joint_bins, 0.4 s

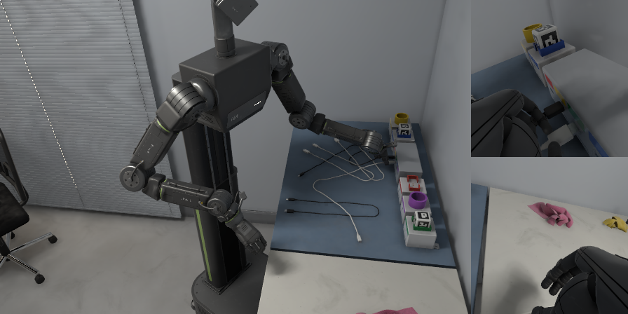R joints -34 31 -11 124 7 -42 48, 317 -196 107, 6 33 -94, 98 -17 0, 23, tips 13 22 105, 18 57 105, 3 57 105, -10 57 102, -23 59 92. L joints 5 21 13 67 -22 -66 120, 411 547 36, 38 15 -91, 47 -88 5, 6, tips 15 -26 91, 15 -50 92, 5 -38 53, -9 -36 47, -19 -35 43. Torso joints 930. Base. Camera 981 -896 1152, -59 56 -58, 73 68 -9

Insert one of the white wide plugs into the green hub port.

128 128 128 128 128 128 128 72 128 128 128 128 128 128 128 128 128 128 128 128 128 128 128 130 129 128 125 128 129 128 0 127 127 127 128 128 128 128 128 128 128 128 128 128 128 128 128 128 128 128
